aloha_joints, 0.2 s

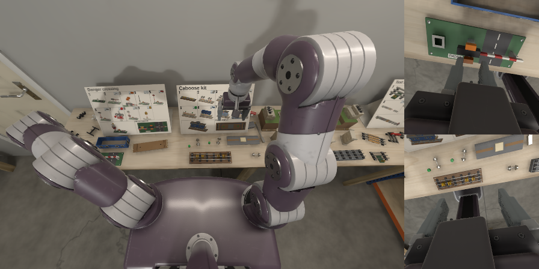R joints -11 19 1 116 0 44 10, 405 -121 318, 0 0 -100, 1 -100 0, 92. L joints 57 48 37 63 2 31 -58, 314 570 73, 2 0 -100, 1 -100 0, 30. Torso joints 850. Base. Head 0 60. Camera 8 5 859, 50 0 -87, 0 -100 0
[0.989, 0.841, 0.639, 1.102, 0.034, 0.547, -1.005, 0.32, -0.185, 0.324, 0.023, 2.022, 0.002, 0.775, 0.169, 0.98, 0.850, 0.000, 0.000, 0.000, 0.001, 1.051]

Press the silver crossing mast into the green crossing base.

[0.904, 0.724, 0.693, 1.213, 0.020, 0.505, -0.909, 0.32, -0.080, 0.384, 0.048, 1.992, -0.013, 0.731, 0.049, 0.82, 0.850, 0.000, 0.000, 0.000, 0.003, 1.048]
